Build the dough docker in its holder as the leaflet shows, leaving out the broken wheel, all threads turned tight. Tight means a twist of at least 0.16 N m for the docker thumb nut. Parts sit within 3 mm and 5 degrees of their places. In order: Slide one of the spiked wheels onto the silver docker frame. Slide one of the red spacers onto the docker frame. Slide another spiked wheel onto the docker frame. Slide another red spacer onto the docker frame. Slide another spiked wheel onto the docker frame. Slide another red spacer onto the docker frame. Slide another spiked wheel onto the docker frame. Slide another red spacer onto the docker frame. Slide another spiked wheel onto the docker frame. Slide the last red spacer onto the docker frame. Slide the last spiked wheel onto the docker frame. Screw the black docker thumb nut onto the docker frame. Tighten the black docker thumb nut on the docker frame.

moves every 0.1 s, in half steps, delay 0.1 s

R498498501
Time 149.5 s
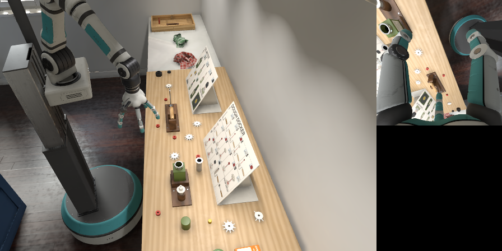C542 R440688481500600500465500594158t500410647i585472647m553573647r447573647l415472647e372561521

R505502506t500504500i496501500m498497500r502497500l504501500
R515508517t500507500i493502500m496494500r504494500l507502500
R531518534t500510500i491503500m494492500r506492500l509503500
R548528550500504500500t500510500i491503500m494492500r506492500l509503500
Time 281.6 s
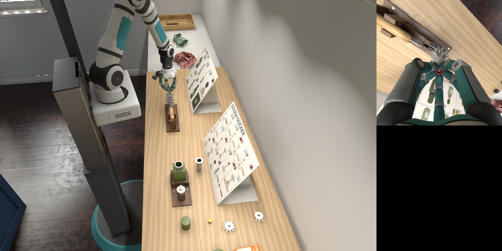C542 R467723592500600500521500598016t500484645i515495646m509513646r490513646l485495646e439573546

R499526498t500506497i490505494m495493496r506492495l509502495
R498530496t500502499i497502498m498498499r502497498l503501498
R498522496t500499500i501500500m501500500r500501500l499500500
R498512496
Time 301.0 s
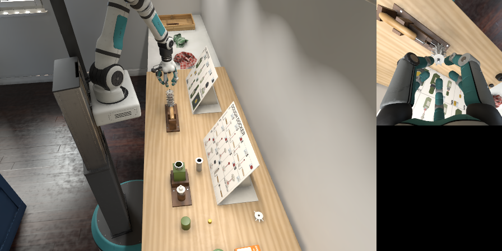C542 R467712592500600500521500598046t500469647i529491646m518525647r482525647l471491646e435567539

B504520500
B508535500
B511546500
B512552500
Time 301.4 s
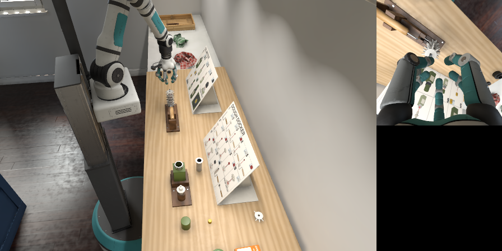C542 R466711601500600500521500598046t500469647i529491646m518525647r482525647l471491646e434567547

B512552500
B510546500
B507534500
B504519500
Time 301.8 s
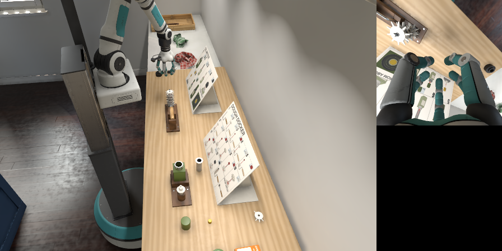C542 R463712625500600499521501598046t500469647i529491646m518525647r482525647l471491646e431567569

hold
hold
hold
hold
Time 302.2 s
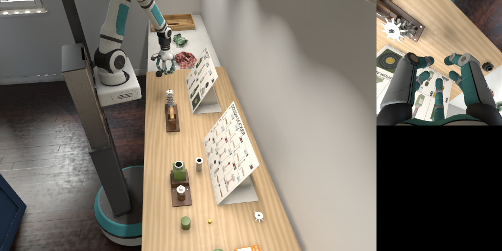C542 R463711626500600500521500598046t500469647i529491646m518525647r482525647l471491646e430567574

hold
hold
hold
hold
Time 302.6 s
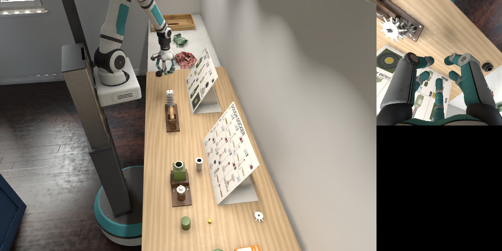C542 R462712627500600500521500598046t500469647i529491646m518525647r482525647l471491646e430567574

hold
hold
R497502512t500498500i502499500m501502500r499502500l498499500
R497506530500498500500
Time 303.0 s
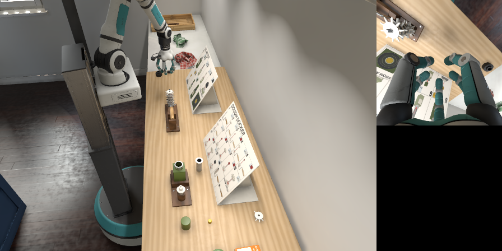C542 R462712627500600500521500598046t500469647i529490646m518525647r482525647l471490646e430567574

R495510555500486500500
R494514576500472500500
R493518589500466500500
R491520595502466499500
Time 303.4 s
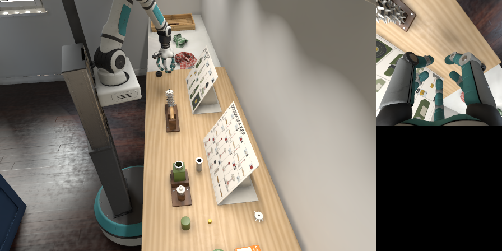C542 R462715641500600499507501600050t500467647i531490646m519527647r481527647l469490646e431572582

R492520596502466499500
R492518596502466499500
R492518596503464501500
R492520596503464501500
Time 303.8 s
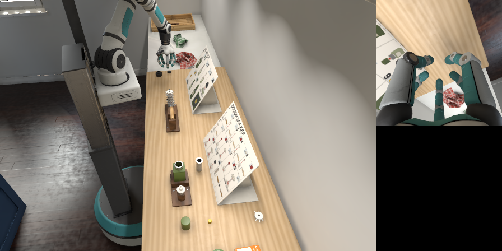C542 R460719663501600499481501598050t500467647i531490646m519527647r481527647l469490646e432583595

R494520596502466499500
R492522596502466499500
R493528594502466499500
R491536590502466499500
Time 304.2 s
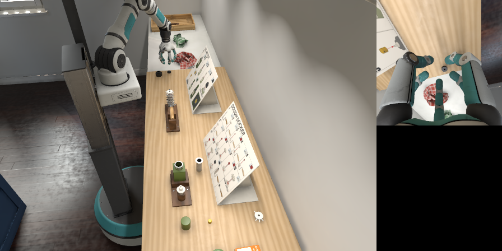C542 R459725685500600499456501590050t500467647i531490646m519527647r481527647l469490646e432597607

R492548583503466501500
R495560573503466501500
R496572553502466499500
R496574535502468499500
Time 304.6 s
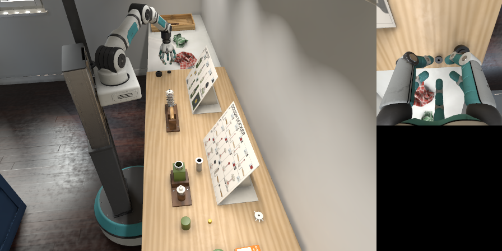C542 R457737702500600499434500575050t500467647i531490646m519527647r481527647l469490646e432619617

R497560517502480499500
R498540505
R499518498
hold
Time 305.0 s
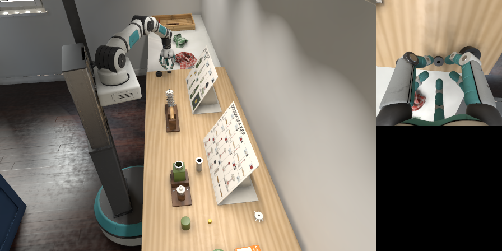C542 R457749706500600499425501566050t500467647i531490646m519527647r481527647l469490646e431636620

hold
hold
hold
R499510498t500504500i497501500m498497500r502497500l503501500
R501522497t500503499i498501499m498497499r502497499l502501499
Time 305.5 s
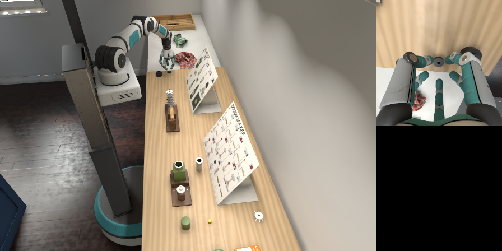C542 R457749706500600500425500567050t500467647i531490646m519527647r481527647l469490646e431636620

R501532497t500508497i491503497m494491496r506492496l509503497
R499534498t500501500i498501500m499499500r501498500l501501500
R498530496t500502499i498501499m498498499r501498499l502501499
R498518496t500505499i494502498m496494498r504495498l506502498
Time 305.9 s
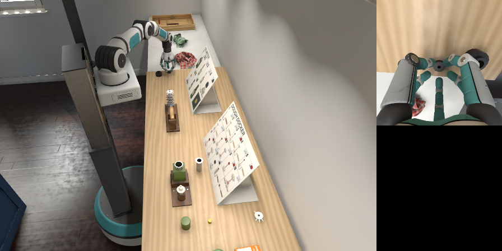C542 R457756706500600499425500567037t500473645i525492645m515521645r485521644l474492645e432644620

R498508496t500501501i500500501m500500501r500500501l500500501
R498504496t500503502i498501502m499498502r501499502l502501502
Rt500505501i496501502m498497502r502497502l504501502
Rt500504500i492502501m498497501r505494501l508502501
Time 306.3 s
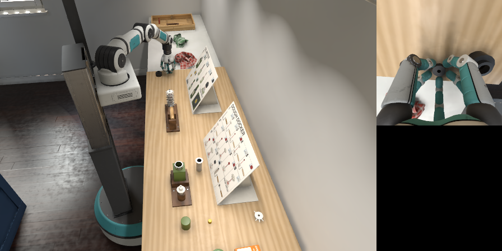C542 R457759706500600500425500567034t500475646i524492646m514520646r485521646l475492646e432647620

Rt500505500i496501500m497496500r503496500l504501500
Rt500502500i498501500l501500500
Rt500506497i492503495m494493495r505493495l508503495
Rt500510494i484505491m490487491r509487491l516505491
